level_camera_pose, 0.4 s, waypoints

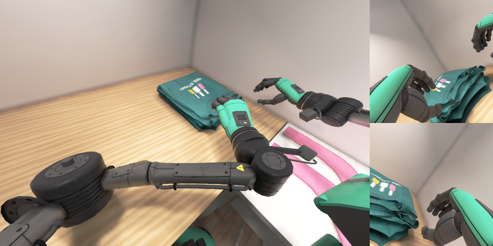R 328 257 430, -33 74 59, -32 -67 67, 31, tips 15 24 124, 21 70 125, 4 70 125, -12 71 122, -27 72 109. L 155 255 292, 0 71 70, 11 70 -71, 33, tips 15 -23 125, 21 -70 125, 4 -71 125, -13 -71 121, -27 -72 110. Base. Head -20 32. Camera 380, 6 72 69, 100 -9 0
R582564357467574559468433567031t500500500i500500500m500500500r500500500l500500500 L539564323500571570511570429033t500500500i500500500m500500500r500500500l500500500 B500500500 E500500

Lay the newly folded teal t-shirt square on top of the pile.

R569563363478591534453459578032m500501500 Ll499501500
